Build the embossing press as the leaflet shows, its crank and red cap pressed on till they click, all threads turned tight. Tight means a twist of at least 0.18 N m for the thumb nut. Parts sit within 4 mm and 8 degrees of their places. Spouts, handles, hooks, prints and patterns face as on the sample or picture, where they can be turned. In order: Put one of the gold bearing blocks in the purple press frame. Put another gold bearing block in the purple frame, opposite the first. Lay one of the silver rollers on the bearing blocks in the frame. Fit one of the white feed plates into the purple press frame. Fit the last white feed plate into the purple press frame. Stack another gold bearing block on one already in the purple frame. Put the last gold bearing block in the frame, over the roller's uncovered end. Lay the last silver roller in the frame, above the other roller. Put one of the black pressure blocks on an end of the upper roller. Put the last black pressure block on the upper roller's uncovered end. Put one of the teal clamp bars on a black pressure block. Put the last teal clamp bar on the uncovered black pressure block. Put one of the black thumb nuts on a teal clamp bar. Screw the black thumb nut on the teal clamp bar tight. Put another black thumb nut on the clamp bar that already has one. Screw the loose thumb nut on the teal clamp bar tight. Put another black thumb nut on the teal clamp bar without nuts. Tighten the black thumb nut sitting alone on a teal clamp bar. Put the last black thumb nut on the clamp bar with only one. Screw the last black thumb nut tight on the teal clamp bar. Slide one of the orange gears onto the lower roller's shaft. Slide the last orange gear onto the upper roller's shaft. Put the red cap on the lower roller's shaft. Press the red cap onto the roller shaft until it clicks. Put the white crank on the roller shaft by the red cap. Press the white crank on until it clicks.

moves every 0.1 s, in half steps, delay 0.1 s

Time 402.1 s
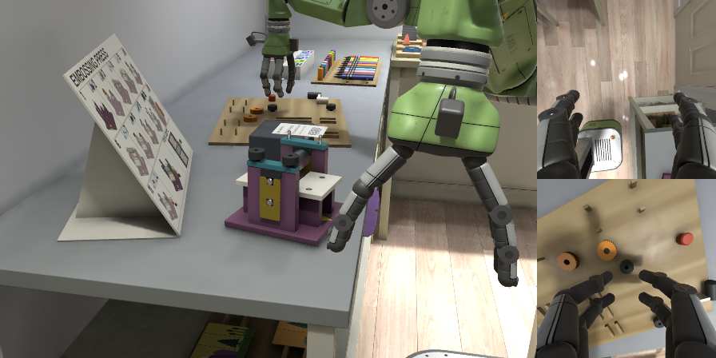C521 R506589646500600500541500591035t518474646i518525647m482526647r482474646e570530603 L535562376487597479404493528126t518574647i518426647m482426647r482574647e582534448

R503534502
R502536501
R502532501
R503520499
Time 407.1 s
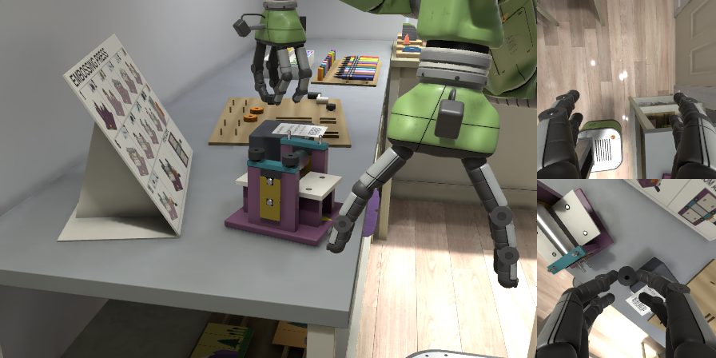C521 R507561518500600500439500579021t519482647i518520648m482526647r482474646e575519548 L535562376487597479404493528126t518574647i518426647m482426647r482574647e582534448

R529510422498480499500e503502464
R520510444497486501500e503504476
R511508469497492501500
R506504490
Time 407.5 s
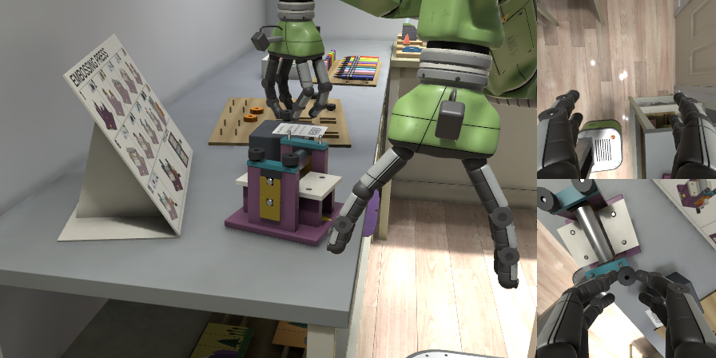C521 R512564503500600500429500570021t519482647i518520648m482526647r482474646e576519542 L535562376487597479404493528126t518574647i518426647m482426647r482574647e582534448

R504500500
R503498502
hold
hold
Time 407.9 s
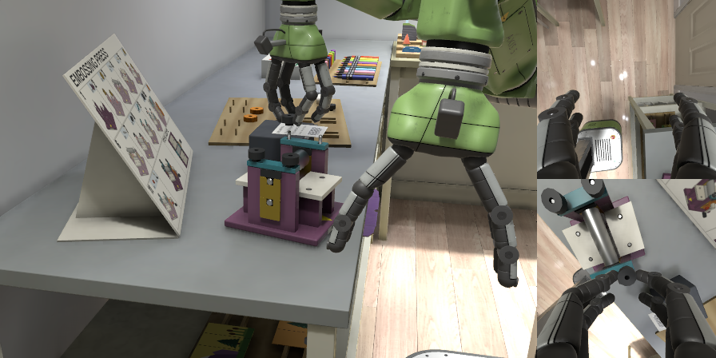C521 R512564502500600499428501570021t519482647i518520648m482526647r482474646e576519542 L535562376487597479404493528126t518574647i518426647m482426647r482574647e582534448

hold
hold
R502498504
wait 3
R502500501500498500500
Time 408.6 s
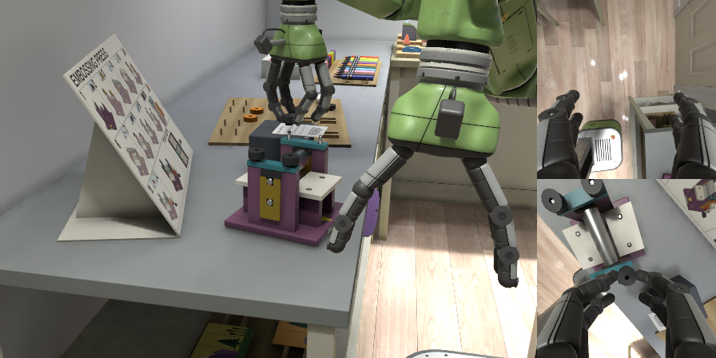C521 R512564502500600499428501570021t519482647i518520648m482526647r482474646e576519542 L535562376487597479404493528126t518574647i518426647m482426647r482574647e582534448

R503504499
R503506499
R503508502502500501500
R503514502
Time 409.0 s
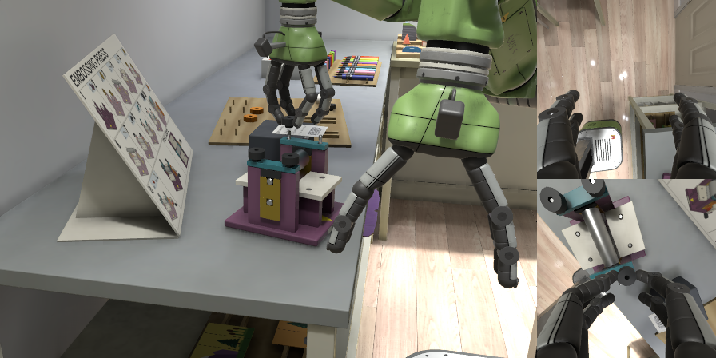C521 R512566502500600500428500569021t519482647i518520648m482526647r482474646e576520542 L535562376487597479404493528126t518574647i518426647m482426647r482574647e582534448

R503518502
R502516501
R502512501
hold
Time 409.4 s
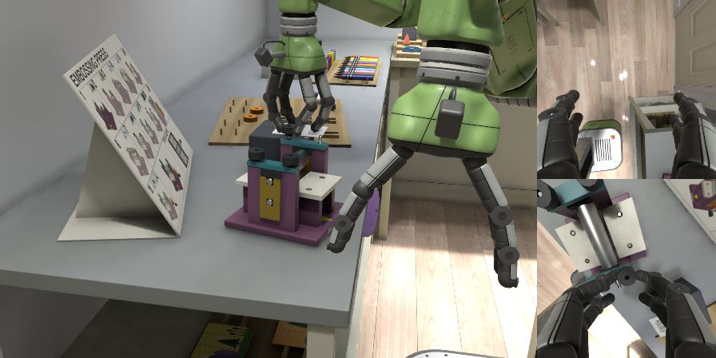C521 R512569502500600500428500569021t519482647i518520648m482526647r482474646e576522542 L535562376487597479404493528126t518574647i518426647m482426647r482574647e582534448

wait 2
Rt499500500i500499499
Rt500499500i500499500
Ri500501500m500501500r500499500
Rt500499500i500501500m500502500r500498500
Rt500499500i500502500
Ri500501500m500499500r500501500
R502500501t500499500i500501500m500497500r500503500
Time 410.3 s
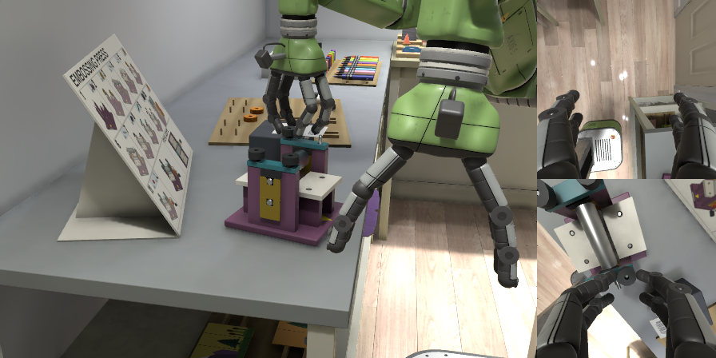C521 R512569502500600500428500569026t519480647i518522648m482527647r482473646e576523542 L535562376487597479404493528126t518574647i518426647m482426647r482574647e582534448

R498500499t500497500i500502499m500496500r500504500
R494500494
R490500489i500501499r500502500
R490500489
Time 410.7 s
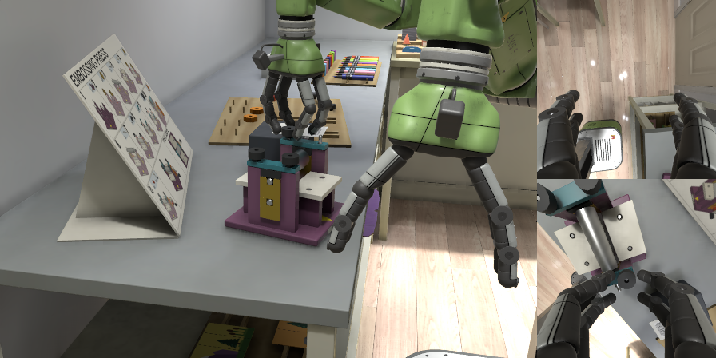C521 R510570500500600500428500569030t519477647i518523647m482523647r482477646e574522541 L535562376487597479404493528126t518574647i518426647m482426647r482574647e582534448

R492500490
R497500493
hold
R502498501
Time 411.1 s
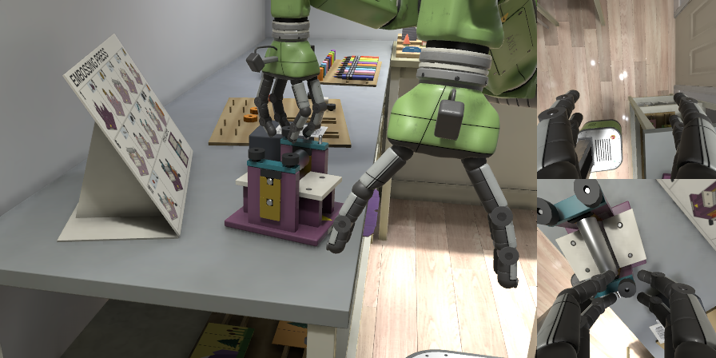C521 R509570499500600500428500569030t519477647i518523647m482523647r482477646e573522540 L535562376487597479404493528126t518574647i518426647m482426647r482574647e582534448

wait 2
Rt500506500i500495500m500495500r500504500
hold
Rt500506500i500495500m500494500r500504500
Rt500506500i500495500m500494500r500504500
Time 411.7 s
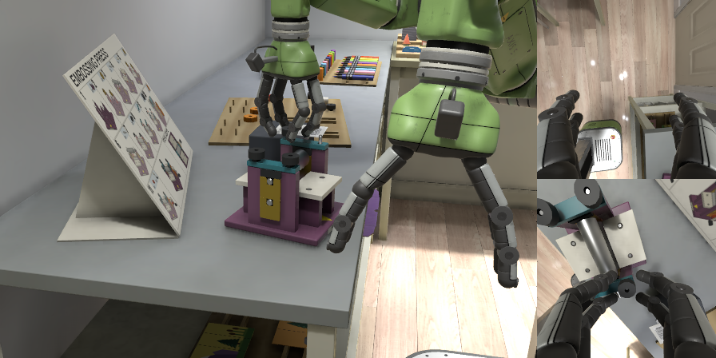C521 R509570499500600500428500569021t519482647i518519647m482519647r482480646e573522540 L535562376487597479404493528126t518574647i518426647m482426647r482574647e582534448

Rt500506500i500495500m500494500r500504500
Rt500506500i500495500m500494500r500504500
Rt500506500i500495500m500494500r500504501
Rt500506500i500495500m500494500r500504501
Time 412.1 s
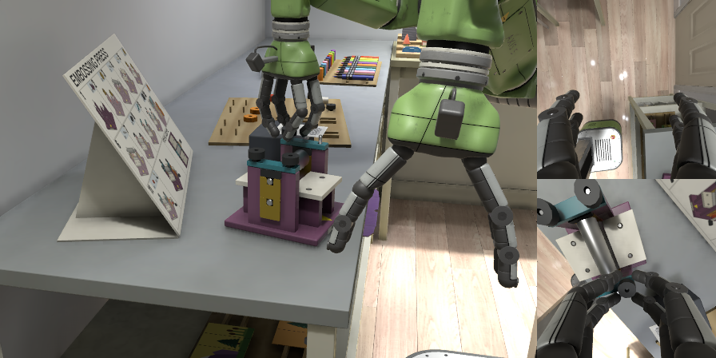C521 R509570499500600500428500569007t519490647i518513647m482512647r482485647e573522540 L535562376487597479404493528126t518574647i518426647m482426647r482574647e582534448

Rt500506500i500495500m500494500r500505500
Ri500494500m500494500r500506500
Ri500494499m500499499r500506499
Ri500495500r500506500
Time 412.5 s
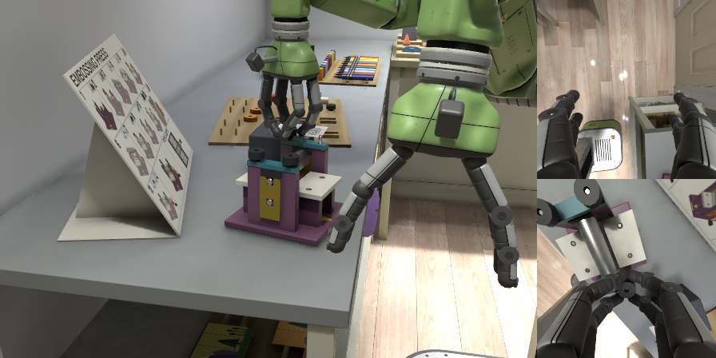C521 R509570499500600500428500569000t519494648i518509647m482508648r482490647e573522540 L535562376487597479404493528126t518574647i518426647m482426647r482574647e582534448

Rt500507496i500491496m500489495r500509496
Rt500520489i500474485m500471485r500525486
Rt500530480i500461471m500458471r500537472
Rt499531478i500458466m500457466r500540468
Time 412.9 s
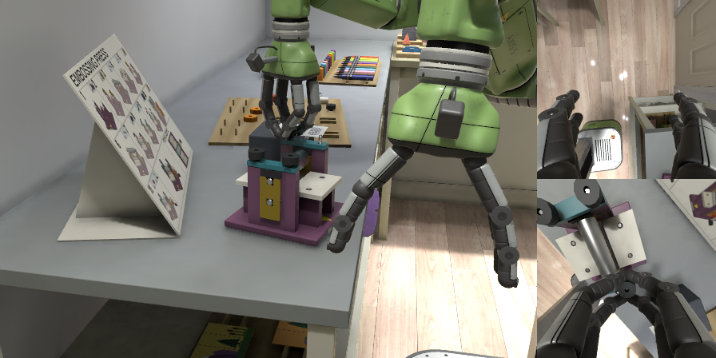C521 R509570499500600500428500569000t519496646i518507647m482505646r482494646e573522540 L535562376487597479404493528126t518574647i518426647m482426647r482574647e582534448

hold
Rr500539469
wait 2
R503496499500524500500
R503496499500566500500
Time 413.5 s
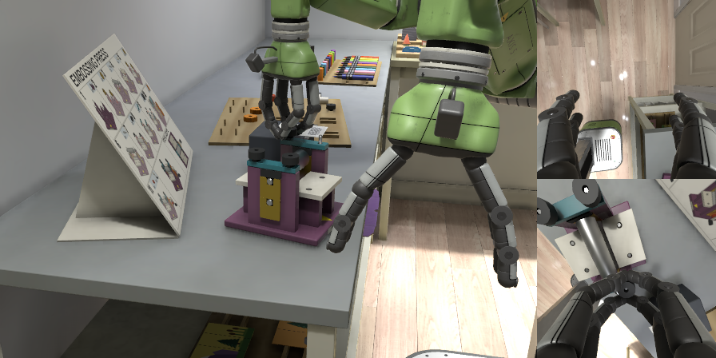C521 R509570499500600500429500571000t519498646i518507646m482504646r482495645e573522540 L535562376487597479404493528126t518574647i518426647m482426647r482574647e582534448

R503496499500594500500
R503496499499604502500
R503496499499608502500
R502496501500608500500
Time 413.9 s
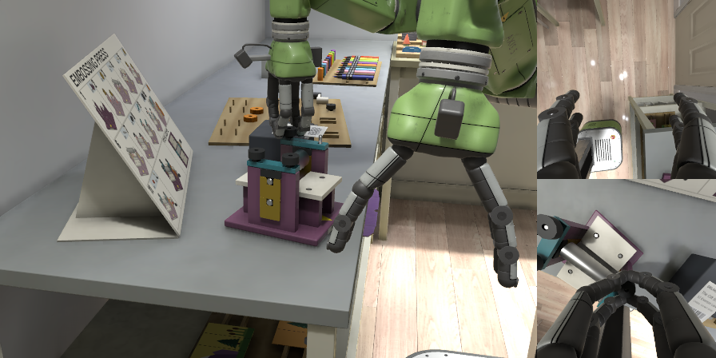C521 R509570499500600500491500600000t519498646i518507646m482504646r482495645e572526539 L535562376487597479404493528126t518574647i518426647m482426647r482574647e582534448

R502496501500606500500
R502496501500606500500
R502496501500606500500e497508498
R502496501500606500500e498500499
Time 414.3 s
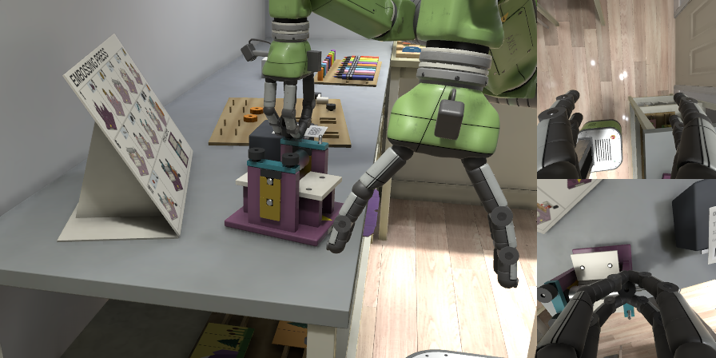C521 R509570499500600500572500569000t519498645i518506646m482504646r482495645e571530539 L535562376487597479404493528126t518574647i518426647m482426647r482574647e582534448

R504496500500606500500e499498497
R504496500500606500500e499498497
R503496499500606500500e499498497
R503496499500604500500e497498498
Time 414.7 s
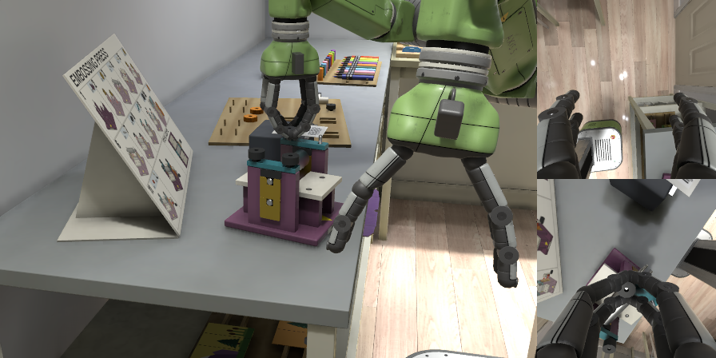C521 R509570499500600500600500506000t519499645i518506646m482504646r482495645e571530539 L535562376487597479404493528126t518574647i518426647m482426647r482574647e582534448

R504496500500604500500e497498498
R503496502502606501500e497498498
R502496501502606501500e498498499
R503496499500606500500e498496499
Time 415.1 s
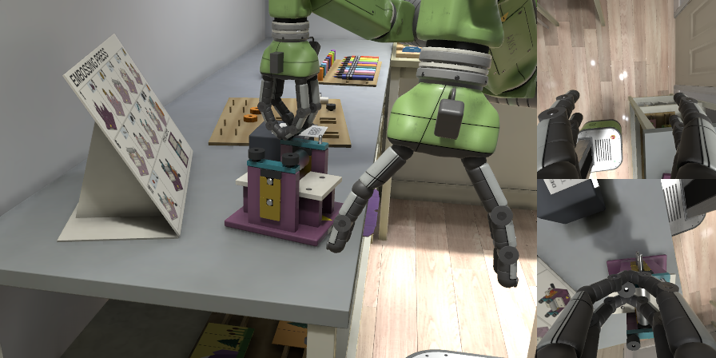C521 R509570499500600500567500426000t519499645i518506646m482504646r482495645e571530539 L535562376487597479404493528126t518574647i518426647m482426647r482574647e582534448

R504496500500606500500e497496498
R502496501500606500500e498498499
R503496499500604500500e498498499
R504496500500604500500e498498499
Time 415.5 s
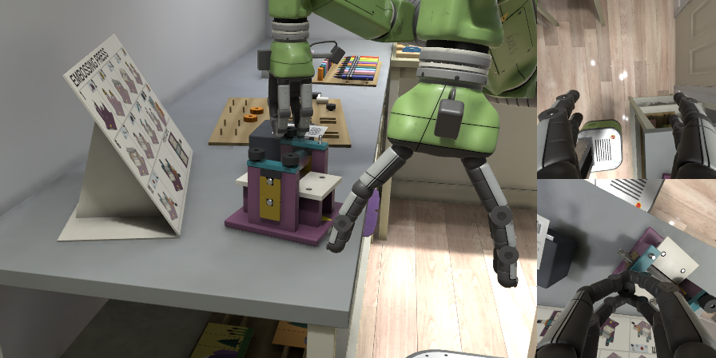C521 R509570499500600500494500400000t519500644i518506646m482504646r482495645e571530539 L535562376487597479404493528126t518574647i518426647m482426647r482574647e582534448

R503496502499606502500e498498499
R502496501499606502500
R503496499500606500500e497498498 Le498502499
R503496499500606500500e497494498
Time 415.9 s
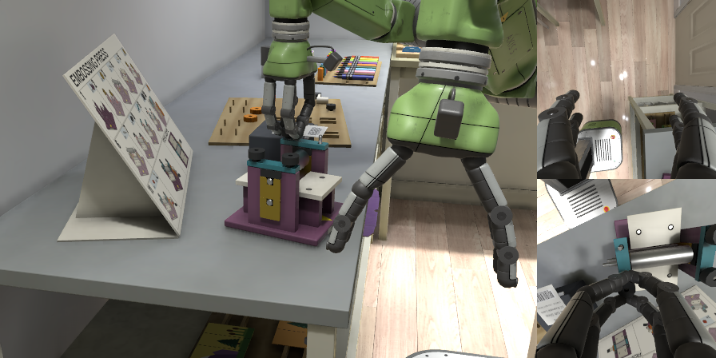C521 R509570499500600500431500427000t519500644i518507647m482504646r482495645e571530539 L535562376487597479404493528126t518574647i518426647m482426647r482574647e582534448

R503496499500606500500
R503496499499606502500i500457465e495512497
R503496499499604502500
R504496500500604500500
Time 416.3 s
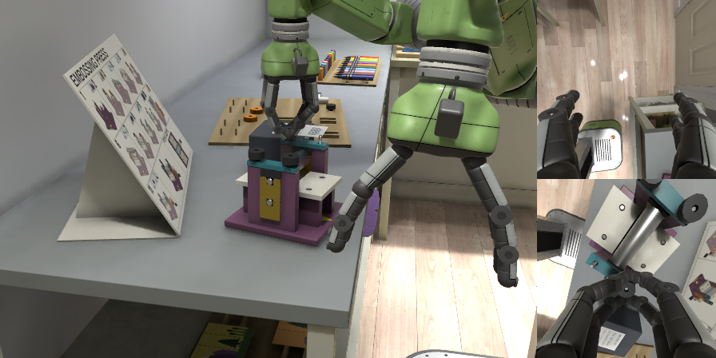C521 R509570499500600500400500508000t519500644i518508647m482504646r482495645e571532538 L535562376487597479404493528126t518574647i518426647m482426647r482574647e582535447

R502496501500582500500
R502496501500540500500
hold
hold
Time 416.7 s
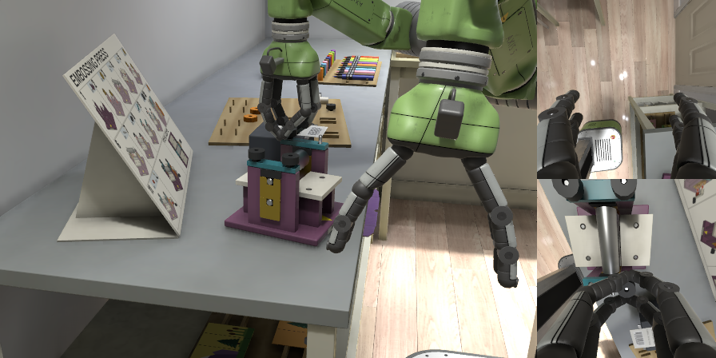C521 R509570499500600500411500545000t519500644i518508647m482504646r482495645e570534538 L535562376487597479404493528126t518574647i518426647m482426647r482574647e582535447

Rt499524484i500459469m500462471r500536473
Rt499516489i500467478m500471480r500528481
Rt499500498i500487492m500491494r500509495
Rt500489502i500502499m500507500r500495501
Rt500488503i500506500m500508501r500493501
Rt500489503
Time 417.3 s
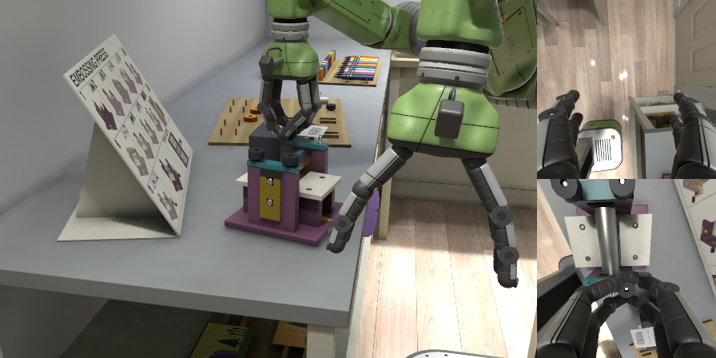C521 R509570499500600500410500544000t519492645i518508646m482508646r482492646e570534538 L535562376487597479404493528126t518574647i518426647m482426647r482574647e582535447

Ri500506501m500505501r500495501
Rt500499500i500502500
R502500501500494500500m500501500
R502500501500456500500r500501500
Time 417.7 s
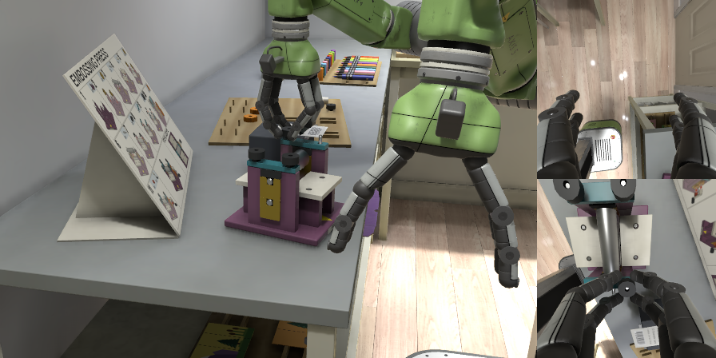C521 R509570499500600500410500543010t519487646i518513646m482513647r482487647e570534538 L535562376487597479404493528126t518574647i518426647m482426647r482574647e582535447

R503498502499414502500r500501500
R503498502500396500500
R503500502500392500500
R503498502500392500500
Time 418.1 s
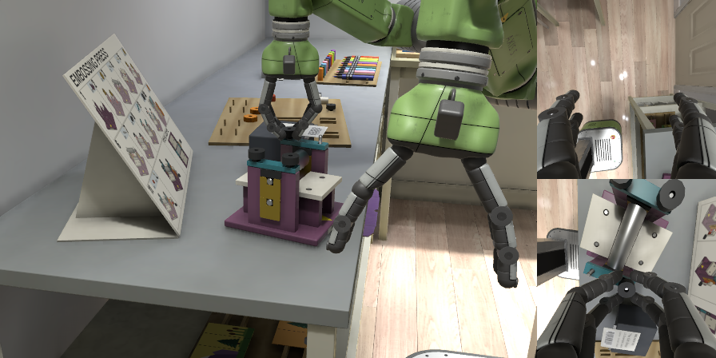C521 R509570499500600500402500482009t519487646i518513646m482513647r482488647e571531538 L535562376487597479404493528126t518574647i518426647m482426647r482574647e582535447

R502498504500392500500
R502498501500392500500
R502500501500392500500
R503498502500392500500
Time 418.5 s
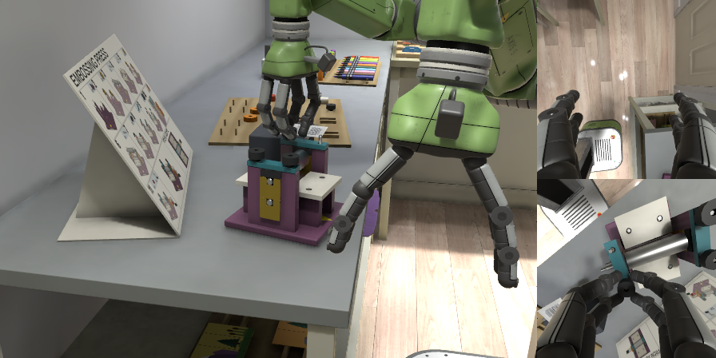C521 R509570499500600500446500416009t519487646i518513646m482513647r482488647e572527539 L535562376487597479404493528126t518574647i518426647m482426647r482574647e582535447

R503498502500392500500
R503498502500392500500
R503500502500392500500
R502498501500394500500
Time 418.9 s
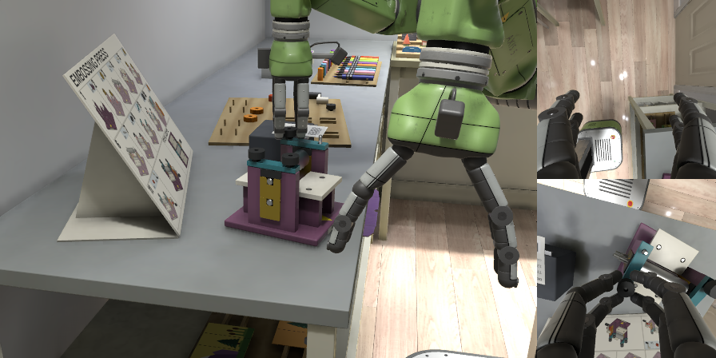C521 R509570499500600500524500403009t519487646i518513646m482513647r482488647e573524540 L535562376487597479404493528126t518574647i518426647m482426647r482574647e582535447

R502498501500392500500
R502498501500392500500
R503498502500392500500
R503498502500392500500e502492501
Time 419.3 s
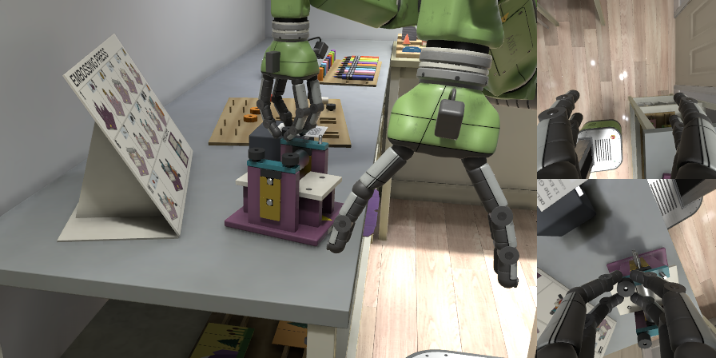C521 R509570499500600500592500460009t519487646i518513646m482513647r482488647e573520540 L535562376487597479404493528126t518574647i518426647m482426647r482574647e582535447

R503498502500392500500e500502500
R502498501500392500500
R502498501500392500500e498502499 Le498498499
R503498502500392500500
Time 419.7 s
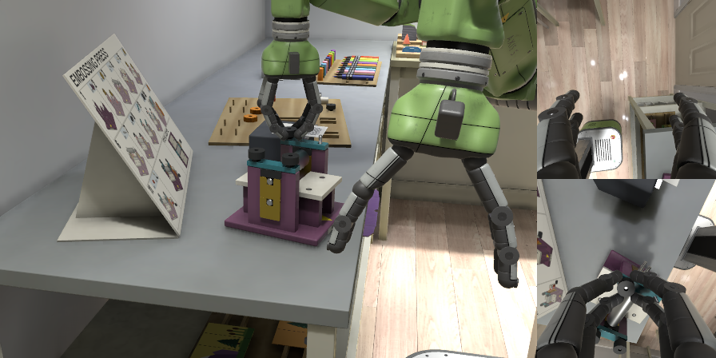C521 R509570499500600500595500530009t519487646i518513646m482513647r482488647e573520540 L535562376487597479404493528126t518574647i518426647m482426647r482574647e582535447

R503498502500392500500
R502498501499392502500
R502500501499392502500
R503498502500392500500
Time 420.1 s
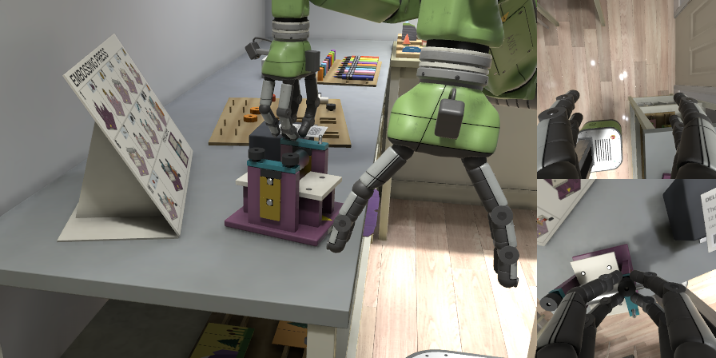C521 R509570499500600500543500590009t519487646i518513646m482513647r482488647e574516540 L535562376487597479404493528126t518574647i518426647m482426647r482574647e582535447

R502496501500392500500
R502498501498392499500
R502498504500392500500
R503500502500394500500
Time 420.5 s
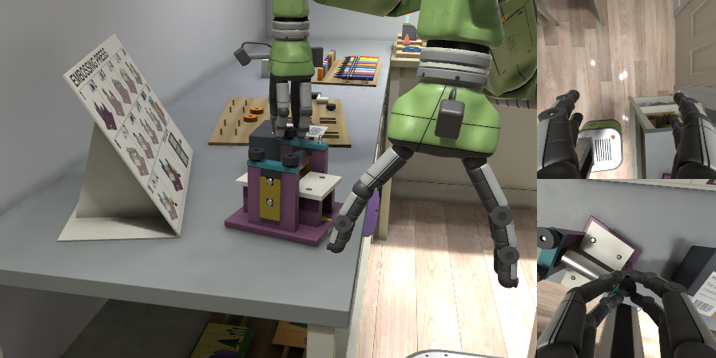C521 R509570499500600500454500589009t519487646i518513646m482513647r482488647e574513540 L535562376487597479404493528126t518574647i518426647m482426647r482574647e582535447

R503500502500400500500
R502498501500436500500
hold
hold
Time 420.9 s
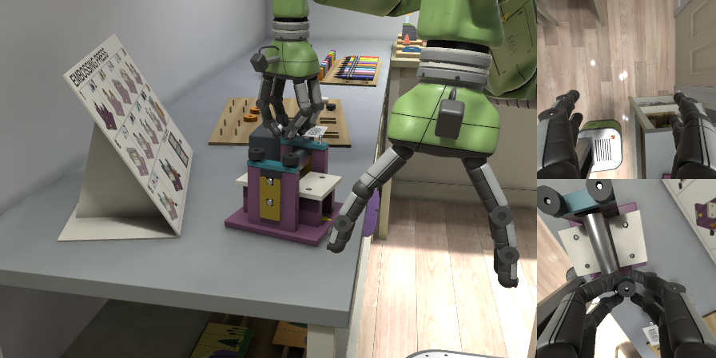C521 R509570499500600500418500558009t519487646i518513646m482513647r482488647e574513540 L535562376487597479404493528126t518574647i518426647m482426647r482574647e582535447

R503500502
Rt500502500i500498500m500497500r500503500
Rt500504500i500496500m500495500r500505500
Rt500504500m500495500r500505500
Rt500504500i500496500m500495500r500505500
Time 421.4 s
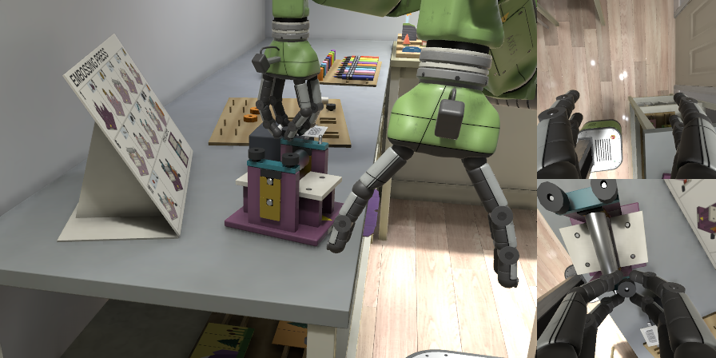C521 R509570499500600500418500558004t519490646i518511646m482510647r482491647e574514540 L535562376487597479404493528126t518574647i518426647m482426647r482574647e582535447

Rt500504500i500496500m500494500r500501500
Rt500504500i500495500
Rt500505498i500492497m500491496r500510496
Rt500517490i500475485m500473484r500528484
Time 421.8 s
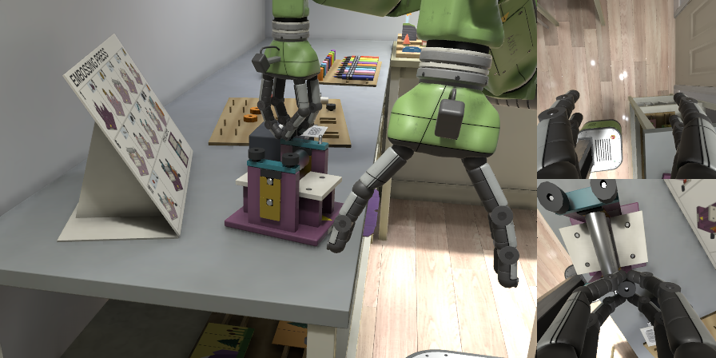C521 R509570499500600500418500558000t519494647i518508647m482507648r482491647e574514540 L535562376487597479404493528126t518574647i518426647m482426647r482574647e582535447

Rt500523486i500467478m500466477r500536477
hold
R502496501500506500500r500533479
R502496501500544500500
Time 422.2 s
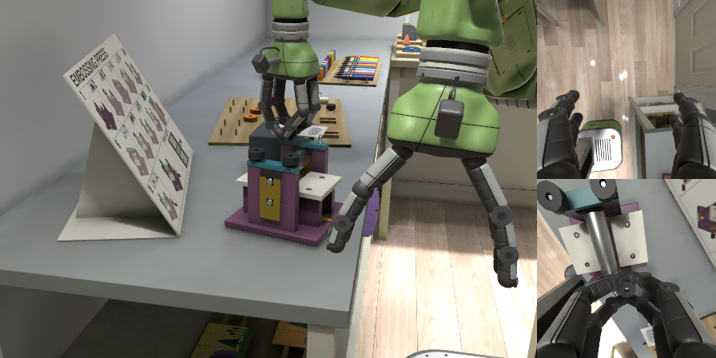C521 R509570499500600500419500558000t519496645i518506646m482504646r482497645e574514540 L535562376487597479404493528126t518574647i518426647m482426647r482574647e582535447

R502496501499584502500r500530480
R502496501499602502500t499522487i500467478m500467477r500532478
R502496501500606500500t499525484i500463474m500463473r500535474
R502496501500606500500t499527481i500460469m500460468r500538469
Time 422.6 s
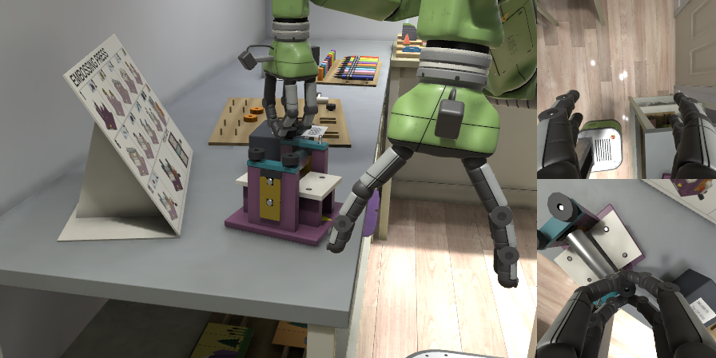C521 R509570499500600500467500595000t519496645i518506646m482505646r482497645e573518540 L535562376487597479404493528126t518574647i518426647m482426647r482574647e582535447

R502496501500606500500t500528480i500459468m500459466r500539468
R502496501500606500500
R502496501500606500500m500458466
R503496502502606501500
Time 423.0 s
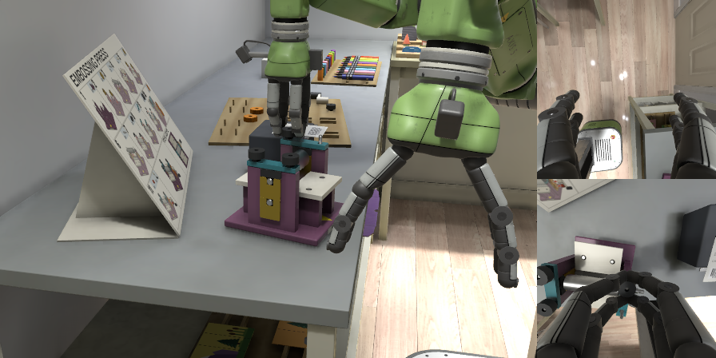C521 R509570499500600500554500584000t519497645i518506646m482505646r482498645e572523540 L535562376487597479404493528126t518574647i518426647m482426647r482574647e582535447

R503496502502606501500
R502498501500606500500
R503496502500606500500
R504496500500606500500m500457465
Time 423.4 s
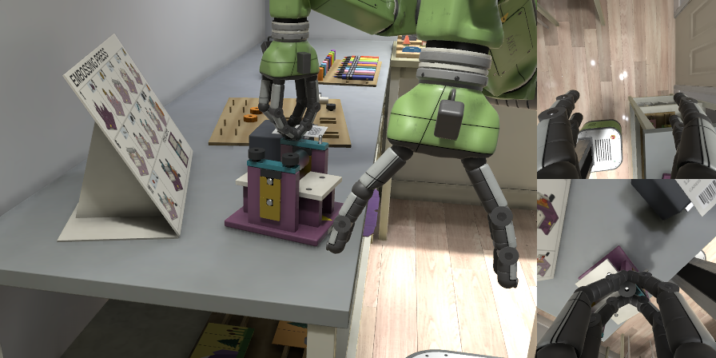C521 R509570499500600500596500529000t519497645i518506646m482505647r482498645e572527539 L535562376487597479404493528126t518574647i518426647m482426647r482574647e582535447

R503498499500604500500
R503496502500604500500e495506497
R504496500500606500500e497500498
R504498500500606500500e497498498
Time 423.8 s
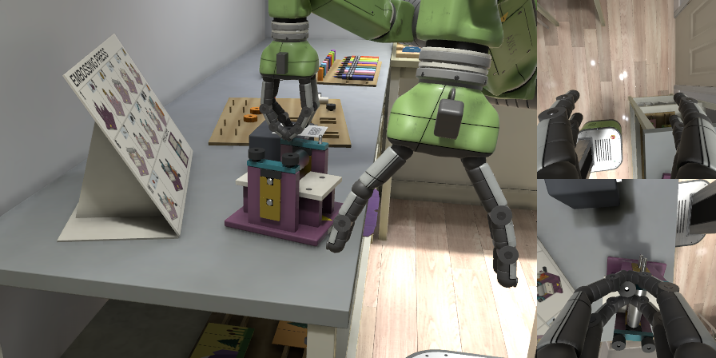C521 R509570499500600500588500452000t519497645i518506646m482505647r482499644e571530539 L535562376487597479404493528126t518574647i518426647m482426647r482574647e582535448

R504496500500606500500e498496499
R503496499500606500500e497496498
R503496499500606500500e497498498
R504496500500606500500e498500499
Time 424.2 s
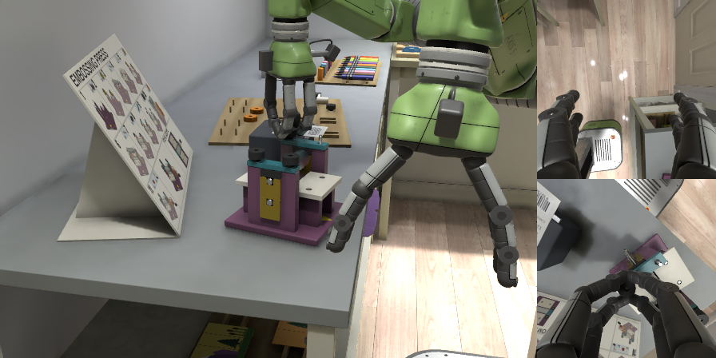C521 R509570499500600500516500401000t519497645i518506646m482506647r482499644e571530539 L535562376487597479404493528126t518574647i518426647m482426647r482574647e582535448

R503496499500606500500e498498499
R503496499500606500500m500456463e498496499
R503496499500604500500e498498499
R503496499499606502500e498500499
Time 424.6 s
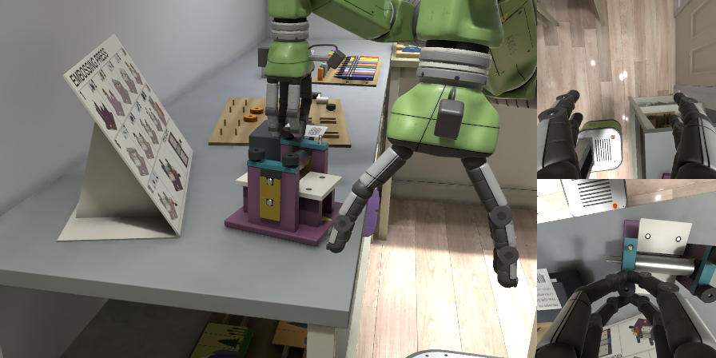C521 R509570499500600500449500414000t519497645i518506646m482507648r482499644e571530539 L535562376487597479404493528126t518574647i518426647m482426647r482574647e582535447

R503496499499606502500e498498499
R503496499500606500500
R503496499500606500500
R502496501500606500500
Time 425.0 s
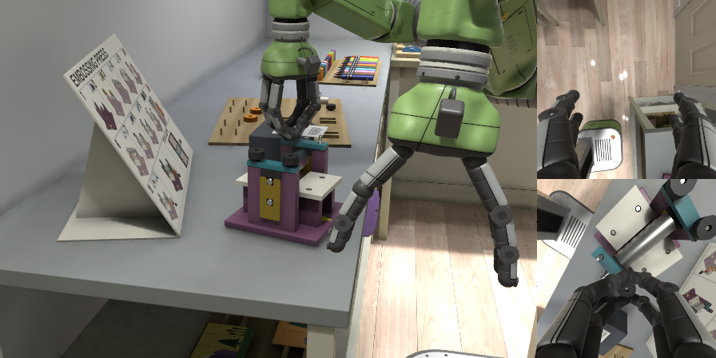C521 R509570499500600500403500477000t519497645i518506646m482507648r482499644e571532538 L535562376487597479404493528126t518574647i518426647m482426647r482574647e582535447

R502496501500598500500
R502496501499562502500e497502498 Le498502499
hold
hold
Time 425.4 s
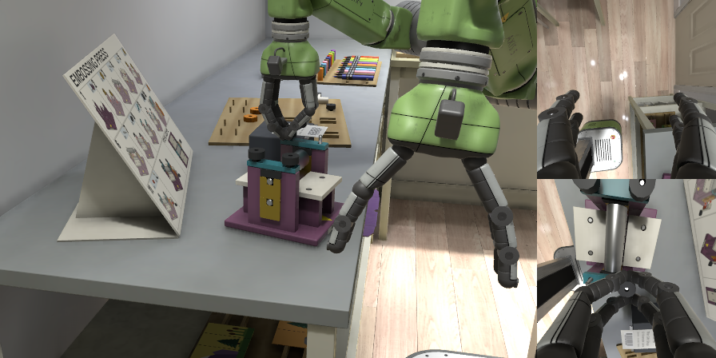C521 R509570499500600500406500533000t519497645i518506646m482506647r482500644e570533538 L535562376487597479404493528126t518574647i518426647m482426647r482574647e582535447

R502496501500500500500t499526483i500461471m500459467r500535473
Rt499525484i500462473m500460469r500534475
Rt499518489i500471481m500468478r500525483
Rt499503497i500490494m500488492r500505496
Rt499492501i500505500m500503498r500490502
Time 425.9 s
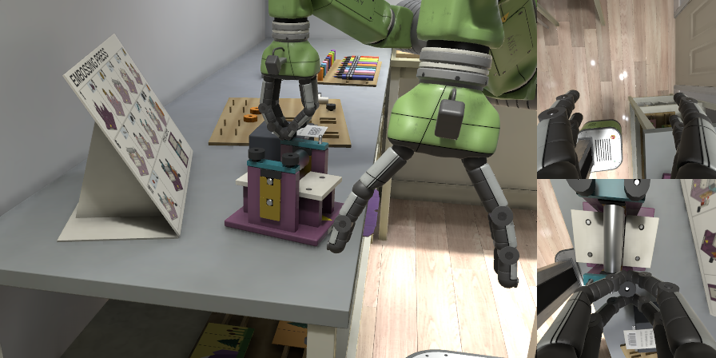C521 R509570499500600500406500534000t519496645i518506646m482508648r482499644e570533538 L535562376487597479404493528126t518574647i518426647m482426647r482574647e582535447

Rt500492502i500507501m500504499r500488503
Rm500508501r500489503
Rm500507501r500491502
Rt500499500m500503500r500494501
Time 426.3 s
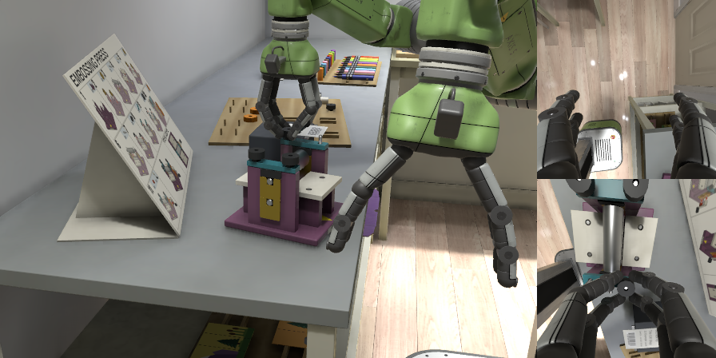C521 R509570499500600500406500534008t519488647i518512647m482513647r482487647e570533538 L535562376487597479404493528126t518574647i518426647m482426647r482574647e582535447

R503500502500492500500m500501500r500498500
R502500501500454500500m500499500r500501500
R502500501500416500500
R503498502500396500500
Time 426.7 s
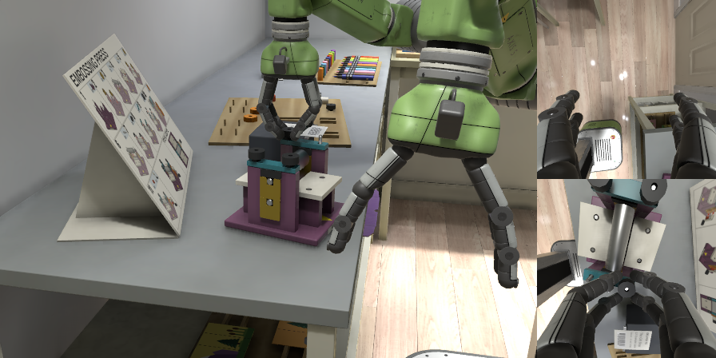C521 R509570499500600500400500491009t519488647i518512647m482513647r482487647e570532538 L535562376487597479404493528126t518574647i518426647m482426647r482574647e582535447

R503498502500394500500
R503498502500394500500
R502498501500394500500
R502498501499394502500
